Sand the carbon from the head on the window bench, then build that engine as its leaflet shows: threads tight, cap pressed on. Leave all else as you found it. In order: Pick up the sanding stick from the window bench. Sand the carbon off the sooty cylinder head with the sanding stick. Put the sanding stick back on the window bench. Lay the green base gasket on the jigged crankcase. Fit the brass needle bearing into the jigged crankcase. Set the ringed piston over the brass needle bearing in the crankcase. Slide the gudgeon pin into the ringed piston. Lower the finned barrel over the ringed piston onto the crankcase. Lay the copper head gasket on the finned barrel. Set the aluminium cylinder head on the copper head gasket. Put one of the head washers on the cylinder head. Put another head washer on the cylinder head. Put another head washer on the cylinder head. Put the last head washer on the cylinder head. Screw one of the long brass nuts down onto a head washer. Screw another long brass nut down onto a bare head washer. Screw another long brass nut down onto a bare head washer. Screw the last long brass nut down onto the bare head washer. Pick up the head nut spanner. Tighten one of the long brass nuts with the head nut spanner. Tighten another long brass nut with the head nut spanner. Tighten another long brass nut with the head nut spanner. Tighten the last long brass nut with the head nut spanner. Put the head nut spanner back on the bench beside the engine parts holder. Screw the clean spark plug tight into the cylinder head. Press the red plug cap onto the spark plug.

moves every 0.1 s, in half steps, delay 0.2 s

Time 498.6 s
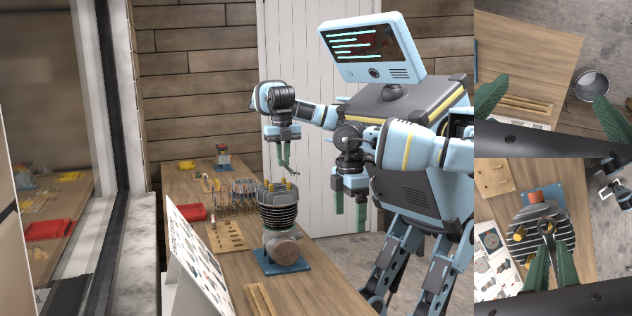C513 R531583591499600499597501526012e522540667 L566603508501600501520500402110e636559478

R432506467500412503500e497518462
R432508467498412501500e498516461
R430510468500414500500e501510459
R431510469500414500500
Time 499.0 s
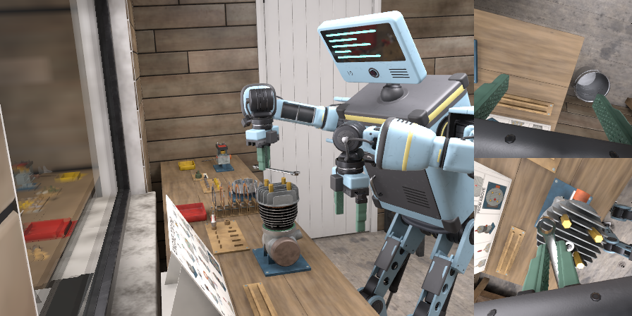C513 R516584584500600500559500581012e521544659 L566603508501600501520500402110e636559478

R434516470498416501500
R437520470498416501500
R440524470500420500500
R447532473500426500500
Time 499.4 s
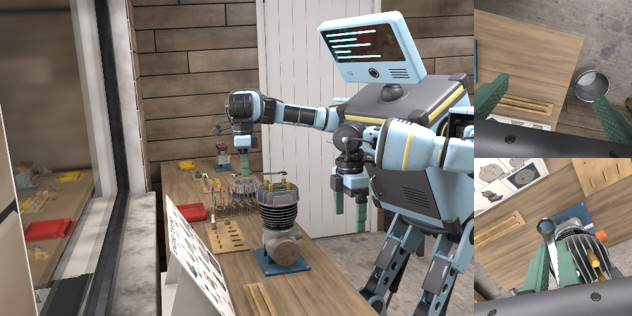C513 R500586577501600500498500600012e521547650 L566603508501600501520500402110e636559478

R465538481498450501500
R487542493498480501500e498516491
R497530500e497508502
hold
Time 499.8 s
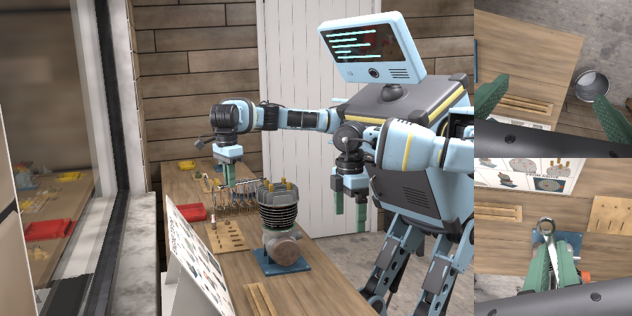C513 R489593571501600500449500586012e523552639 L566603508501600501520500402110e636559478

hold
hold
R511496504502500499500
R519494508503502498500
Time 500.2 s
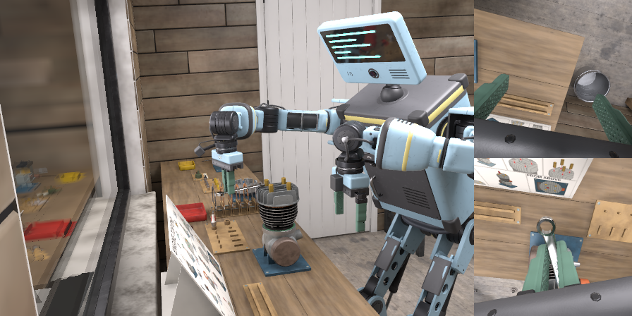C513 R489597571500600500448500585012e523553640 L566603508501600501520500402110e636559478

R516496508
R509498506
R502500506
R500500507
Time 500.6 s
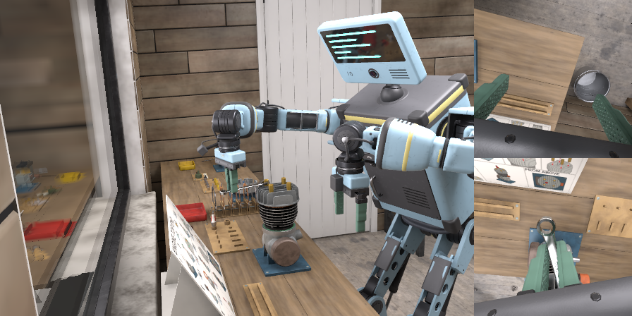C513 R492596573501600501449500586012e522553642 L566603508501600501520500402110e636559478

R498500511499504498500
R498500511500508500500
R502500509
R504500505502500499500
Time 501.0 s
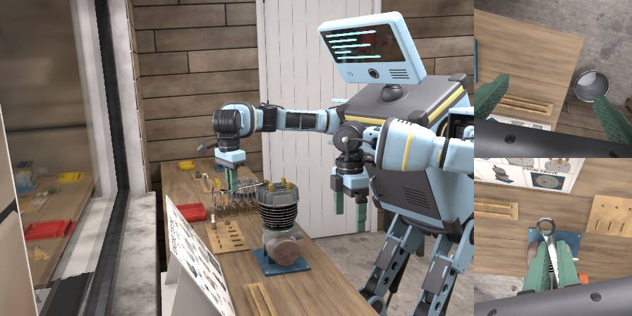C513 R491596574501600500450500586012e522553644 L566603508501600501520500402110e636559478

hold
hold
R502500496502498499500
R500500487502496499500
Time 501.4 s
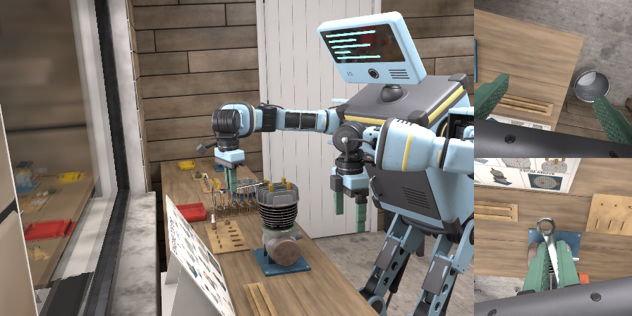C513 R491596575501600500452500588012e521553644 L566603508501600501520500402110e636559478

R497500482502494499500
R497502482500496500500
R497502490
hold
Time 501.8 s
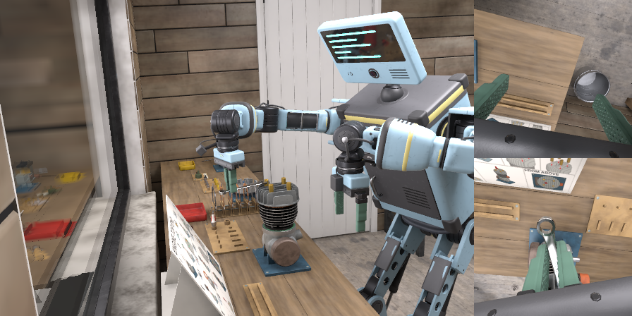C513 R491596572502600501449500586012e522553641 L566603508501600501520500402110e636559478

hold
R500498500
R498500501
R491500512502512499500
R485502524502522499500
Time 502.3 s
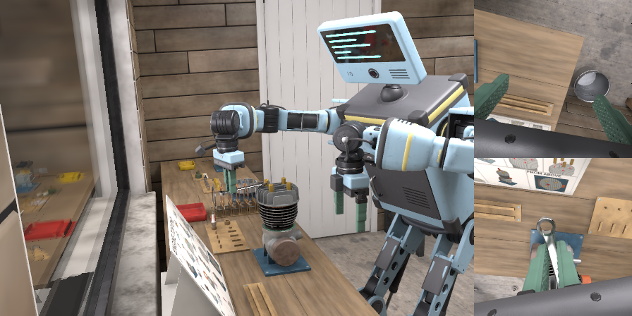C513 R490596571502600501449500586012e523553639 L566603508501600501520500402110e636559478

R487502520500516500500
hold
hold
hold
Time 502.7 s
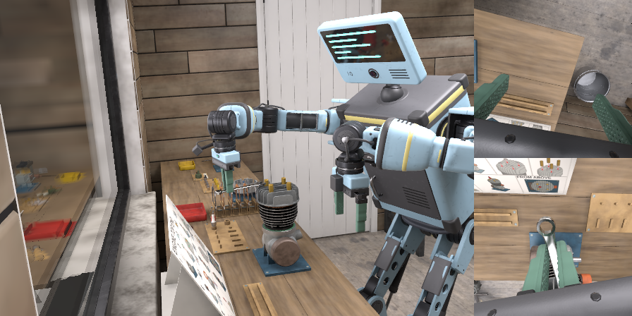C513 R488597575502600501458500591012e522553642 L566603508501600501520500402110e636559478

R506500505500500497500
R511500512500502497500
R510502510
R506500505
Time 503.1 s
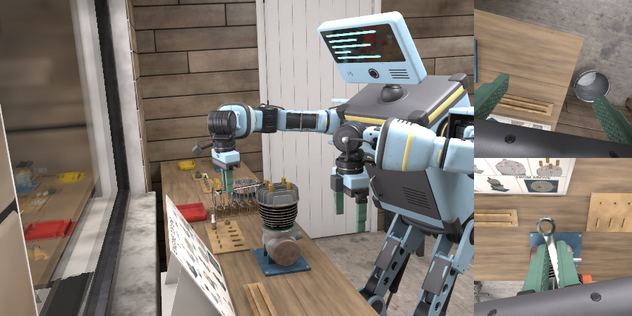C513 R489597575503600501458500591012e522554642 L566603508501600501520500402110e636559478

R501500504
R500500507
R498498511500504497500
R500498513500506497500e500492513
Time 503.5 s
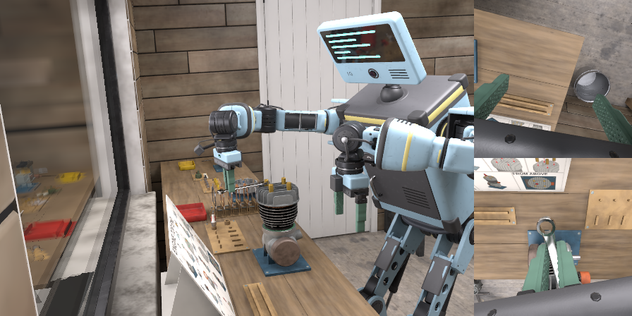C513 R490597577503600501459500591012e521554645 L566603508501600501520500402110e636559478

R502498509500504500500
hold
hold
hold
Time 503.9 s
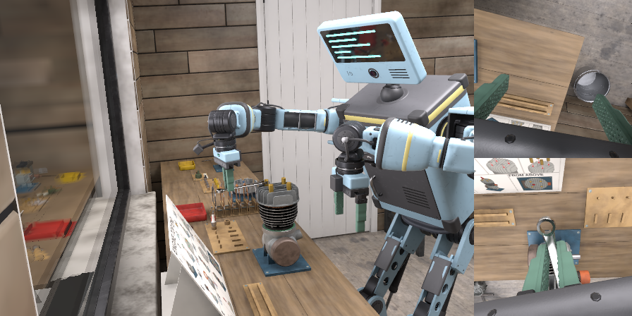C513 R489597578503600500463501593012e521553647 L566603508501600501520500402110e636558478

R501500494502496499500
R499500488
R495500484500496500500
R494500482500496500500
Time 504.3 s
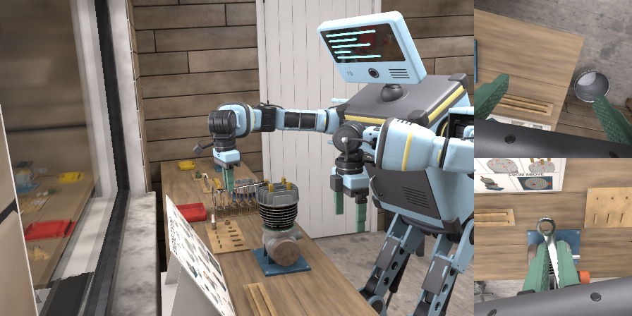C513 R489597578504600501461500592012e521553646 L566603508501600501520500402110e636559478

R496500488500496500500
hold
hold
hold
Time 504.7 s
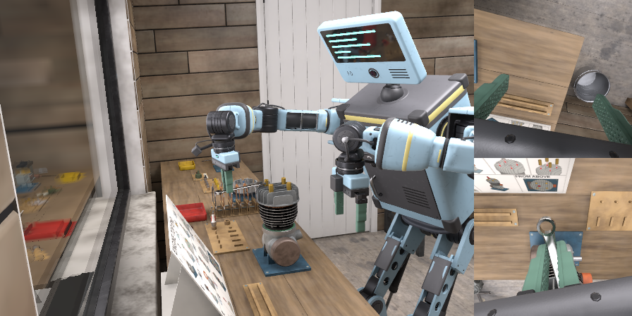C513 R488597575504600501459500591012e522553641 L566603508501600501520500402110e636559478

hold
R494500509500508500500
R492498519500516500500
R491498522500520500500
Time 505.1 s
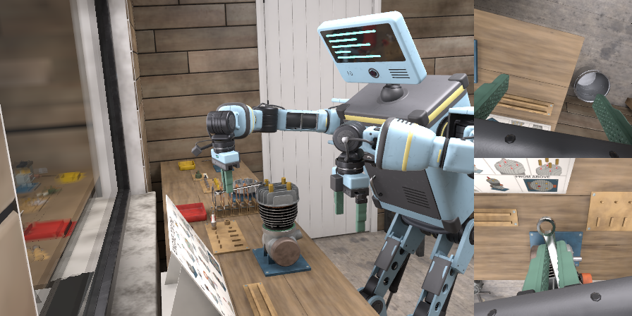C513 R488597575503600501460500591012e522553642 L566603508501600501520500402110e636559478

R492498519500516500500
R496500511500510500500
R500500503
hold
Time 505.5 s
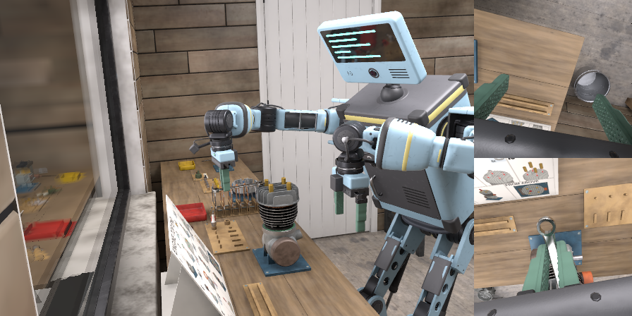C513 R486597579503600500472501596012e521553645 L566603508501600501520500402110e636559478

hold
R505498504
R510498507
R510500507
R506500505500500500500
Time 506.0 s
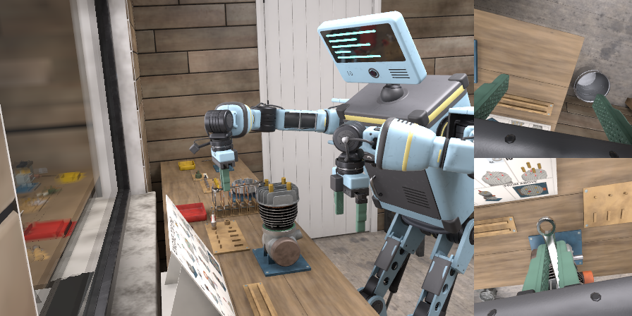C513 R487597579503600500472500596012e521553647 L566603508501600501520500402110e636559478

R502500506
R500500507
R500500510500504500500
R501500512500506500500
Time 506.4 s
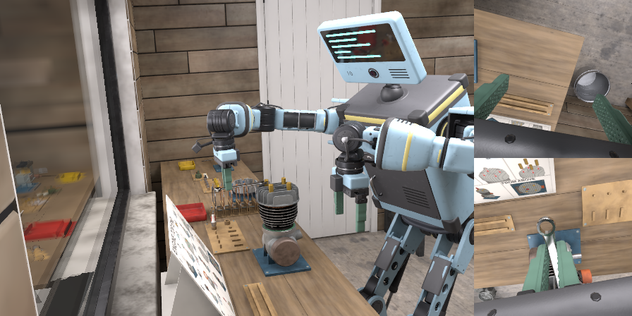C513 R488597581503600500472500596012e520553649 L566603508501600501520500402110e636559478

R502500509500504500500
hold
hold
hold
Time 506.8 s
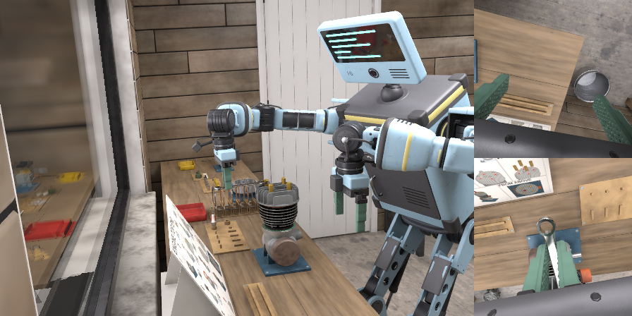C513 R488597583503600500476501597012e520554651 L566603508501600501520500402110e636559478

R507500510502502499500
R511500514502508499500
R513500517500510500500
R509498518500514500500
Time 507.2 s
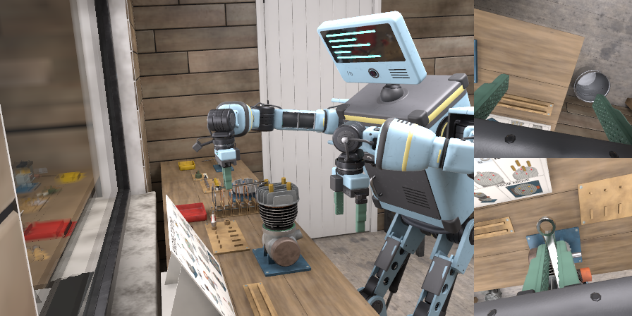C513 R488597584503600500478501598012e520554652 L566603508501600501520500402110e636559478

R501498532500528500500e497492532
R500498546500544500500
R503498553500550500500
R508498554503550500500
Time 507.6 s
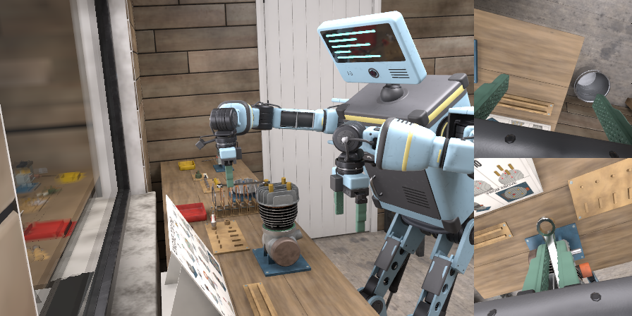C513 R489597590502600499496501600012e519553658 L566603508501600501520500402110e636559478

R514498555503552500500
R521498554503552500500
R527498552503552500500e509492558
R532498549503552500500
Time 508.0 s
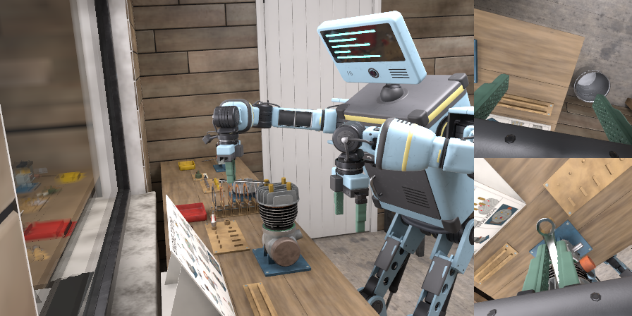C513 R491597601501600498535502594012e519554671 L566603508501600501520500402110e636559478

R537498545503552500500
R543498543503550500500
R548498539502552499500
R551498534503552498500
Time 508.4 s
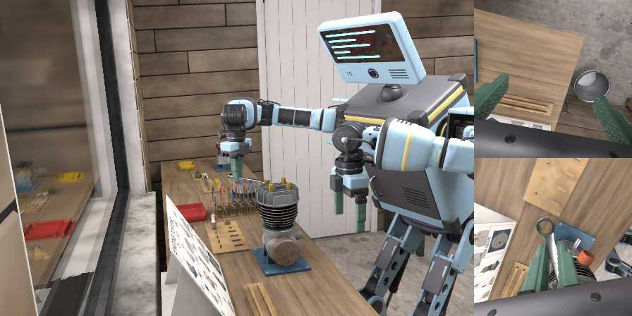C513 R497597611498600498569502573012e521553683 L566603508501600501520500402110e636559478

R556496530502552496500
R559496525502552496500e511494532
R563496520502552496500e511494527
R565496513501552494500e509496521
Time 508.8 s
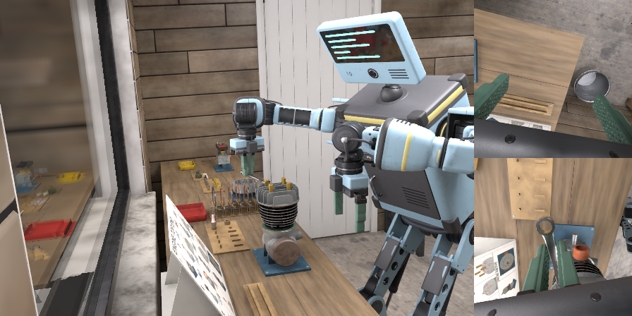C513 R506597618497600499591503541012e524554692 L566603508501600501520500402110e636559478

R568496506499552496500e506496511
R568496501499552496500e504494505
R570496492499552496500e503492500
R570496487498552494500e500488493
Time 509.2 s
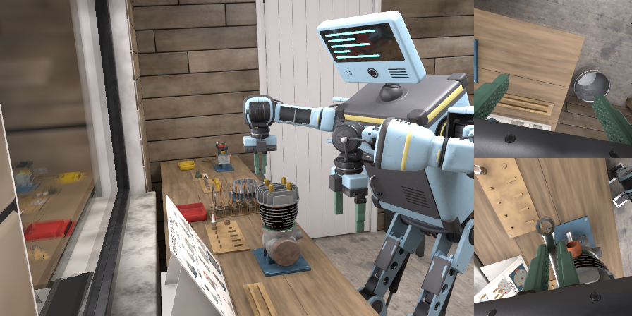C513 R517597621497600500600503502012e526552697 L566603508501600501520500402110e636558478

R570496479498552494500
R565496476498550494500
R547496479498532494500
R527496487
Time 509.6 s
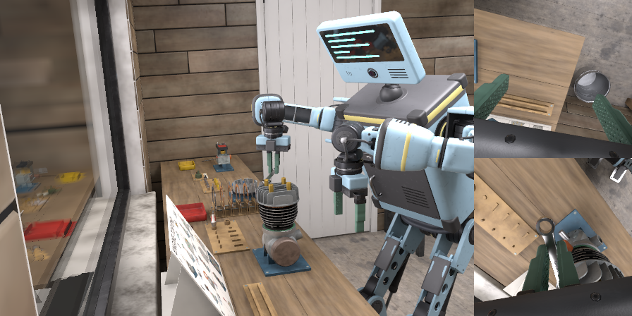C513 R528597620497600501593504463012e526550696 L566603508501600500520500402110e636559478

hold
hold
R520496490496504495500
R523496487496508495500
R526496485496512495500
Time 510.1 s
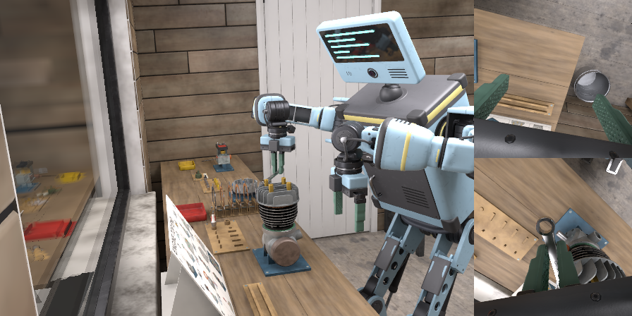C513 R531597619497600502589503455012e525550694 L566603508501600500520500402110e636558478

R528496484496512495500
R528496484496512495500
R527496482496512495500
R527496482496512495500
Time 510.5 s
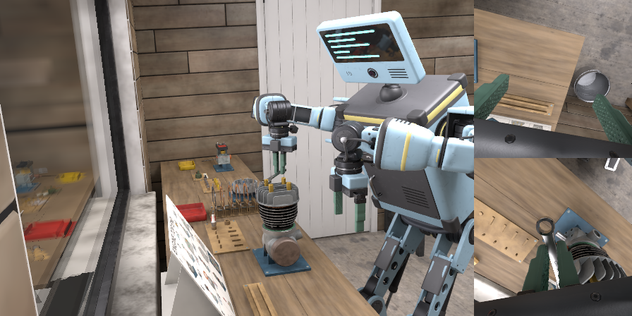C513 R532597618497600502586503450012e525549693 L566603508501600500520500402110e636558478

R528496481496512495500
R528496481496512495500
R527496479496512495500
R527496479496512495500
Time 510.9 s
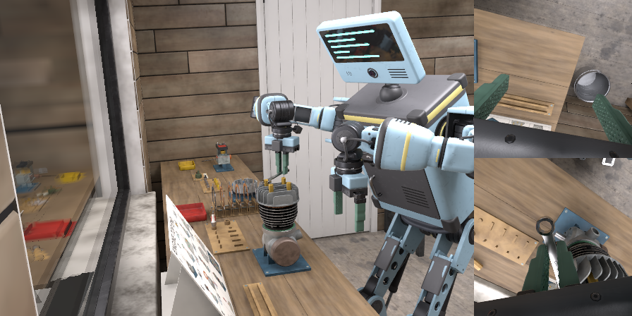C513 R535597617497600502582503443012e525549691 L566603509501600500520500402110e636558478

R527496479496512495500
R527496479496512495500
R526496478496512495500
R526496478495512496500
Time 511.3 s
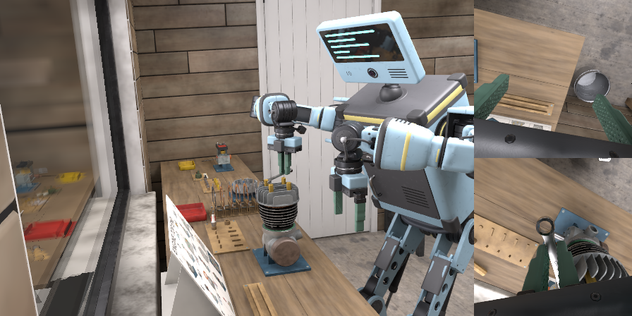C513 R537597616497600502577504436012e524548689 L566603509501600500520500402110e636558478

R526496478495514496500
R526496475495514494500
R526496475495512494500
R525496476495512496500
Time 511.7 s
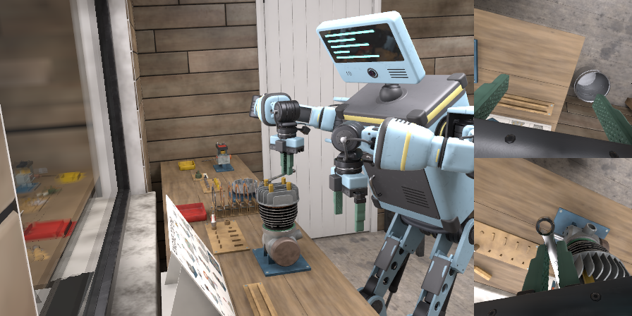C513 R538597614497600502571504430012e524547687 L566603509501600500520500402110e636558478

R526496475495512496500e499488486
R525496473494514495500
R525496473494514495500
R525496471494514495500
